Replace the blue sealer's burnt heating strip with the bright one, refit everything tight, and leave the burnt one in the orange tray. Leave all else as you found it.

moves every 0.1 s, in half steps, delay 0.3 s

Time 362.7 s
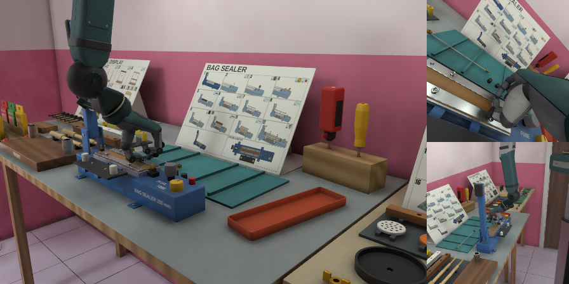C516 R459571452500600506582496557000t519536605i519556607m506544570e444432434

Ri501492496
Rt498508496i502492496
hold
Rt498509496
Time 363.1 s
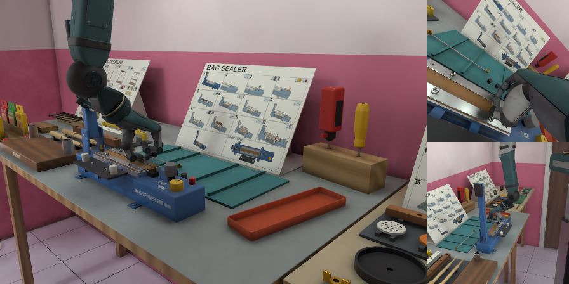C516 R459570452500600506582496557000t518536606i519555608m506544570e444431434

Ri500491496
Ri500491496
Rt497502499i503498499
Rt495500499i504500499
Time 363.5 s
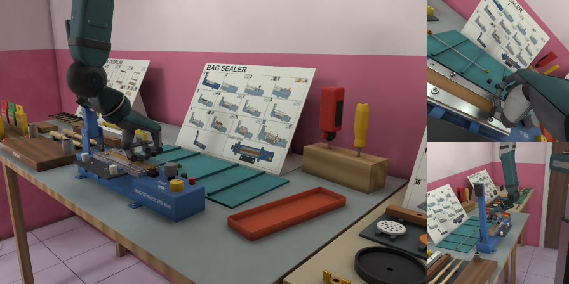C516 R459570452500600506582496557000t516537606i522555609m506544570e444431434

Rt494499499i503503499
Rt497498500i502504500
Rt502497500i498504500
Rt507497500i494504500
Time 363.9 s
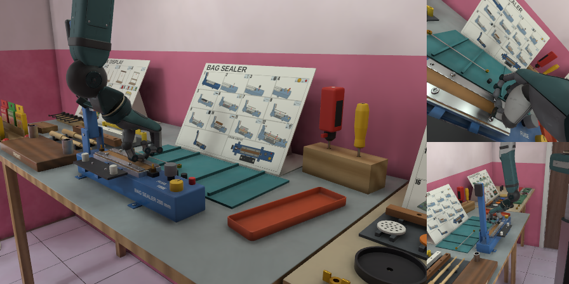C516 R459571452500600506582496557000t511538606i526553608m506544570e444432434

Rt509497500i492503500
Rt507499500i494501500
Rt503503499i497496499
Rt501507498i500491498
